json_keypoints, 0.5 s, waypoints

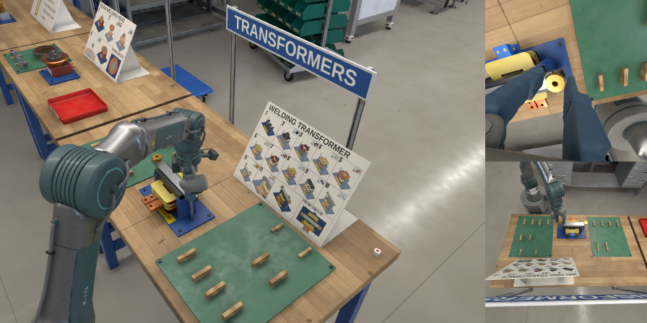R 493 311 134, -1 0 -100, -49 -87 1, 38. Base. Camera 114 -413 929, 48 61 -63, 81 -59 4
{"arm": {"points": [493.6, 311.8, 253.8, 507.0, 336.6, 133.6, 478.8, 286.2, 134.0]}, "base": [0.0, 0.0, 0.000]}

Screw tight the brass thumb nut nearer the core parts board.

{"arm": {"points": [508.8, 311.0, 253.7, 497.8, 337.3, 133.6, 519.0, 283.6, 133.8]}, "base": [0.1, 0.0, 0.000]}
